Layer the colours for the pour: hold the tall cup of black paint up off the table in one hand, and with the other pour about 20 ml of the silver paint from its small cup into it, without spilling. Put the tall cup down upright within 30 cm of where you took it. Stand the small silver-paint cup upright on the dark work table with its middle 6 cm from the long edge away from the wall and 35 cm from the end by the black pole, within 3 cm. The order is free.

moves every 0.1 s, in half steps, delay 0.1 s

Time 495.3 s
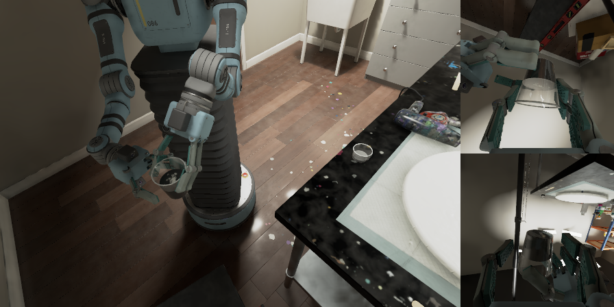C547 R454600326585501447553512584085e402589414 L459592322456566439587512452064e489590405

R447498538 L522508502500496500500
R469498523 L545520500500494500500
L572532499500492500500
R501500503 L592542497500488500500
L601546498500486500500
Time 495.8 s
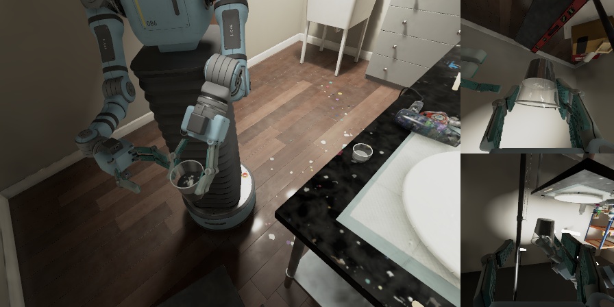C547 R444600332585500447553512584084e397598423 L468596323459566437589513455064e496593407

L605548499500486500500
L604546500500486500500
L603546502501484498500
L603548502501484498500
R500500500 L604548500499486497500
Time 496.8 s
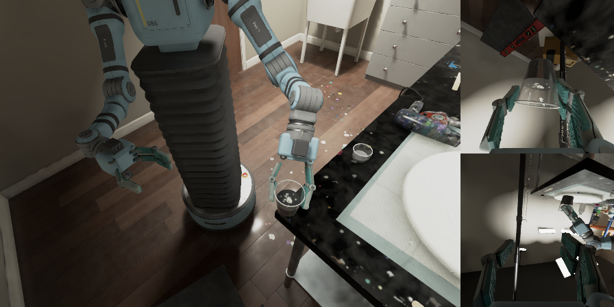C547 R444600332585500447552512584085e396598423 L525622322476566429597513479064e532594422

L588558499501486498500
L567572500501490498500
L538572500
L513562501499496497500
L499546502
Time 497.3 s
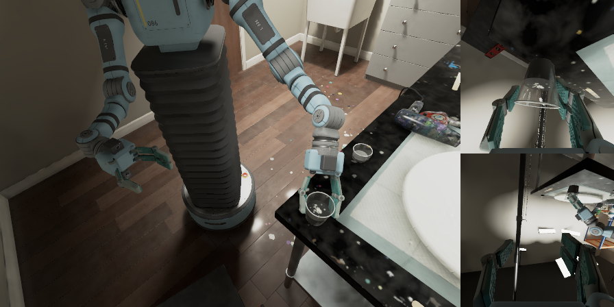C547 R444600332585500447552512584084e396598423 L543638323482566427598513487064e536592422

L494536501
L496522500
L497510501
L499502502
hold
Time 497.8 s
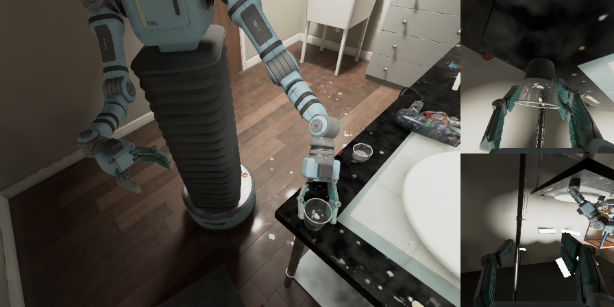C547 R444600332585500447552512584084e396598423 L542645323483566427599512488064e533592420

hold
L499500502502500501531
hold
L500500500
hold
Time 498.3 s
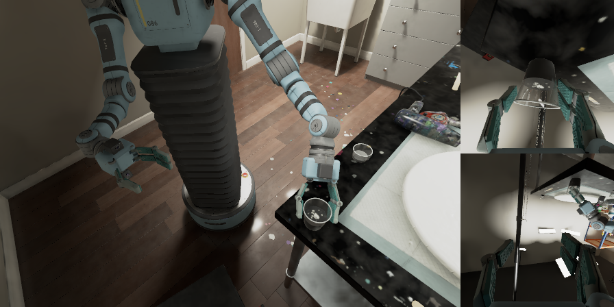C547 R444600332585500447552512584084e396598423 L542645323483567427598513488081e533592420

hold
hold
L501494506
L504484517
L508472531
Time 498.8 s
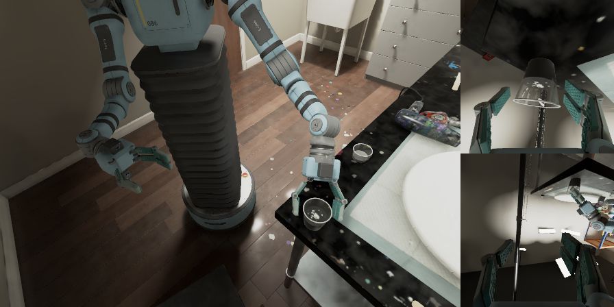C547 R444601332585500447552512584084e396598423 L543644323483567428598513488095e534593420

L512456548
L514446559
L513444561
L512452552
L507462540
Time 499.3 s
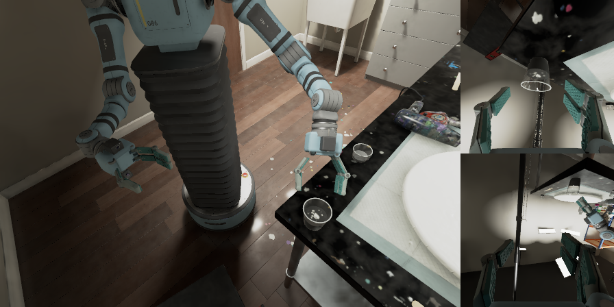C547 R444600332585500447552512584084e396598422 L546632337484567427599512489095e546593436

L504478524
L501490510500502500500
hold
hold
hold
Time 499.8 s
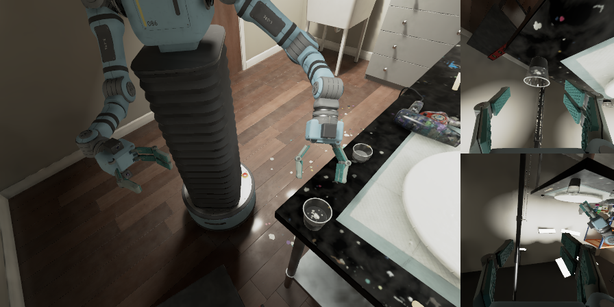C547 R444600332585500447552512584084e396598423 L547628341483567427599512488095e552588443

hold
hold
hold
hold
hold
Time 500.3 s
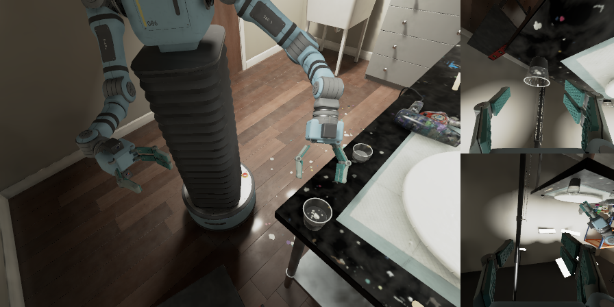C547 R444600332585500447552512584084e396598423 L547628341483567427599512488095e552588443

hold
hold
hold
hold
hold
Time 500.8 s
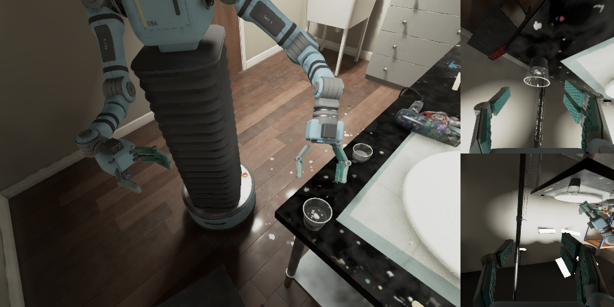C547 R444600332585500447552512584084e396598423 L547628341483567427599512488095e552588443

hold
hold
hold
hold
hold
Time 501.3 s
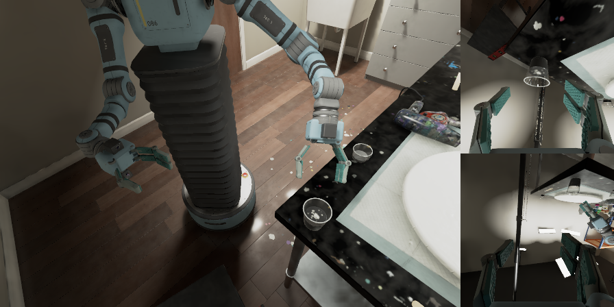C547 R444600332585500447552512584084e396598423 L547628341483567427599512488095e552588443

done
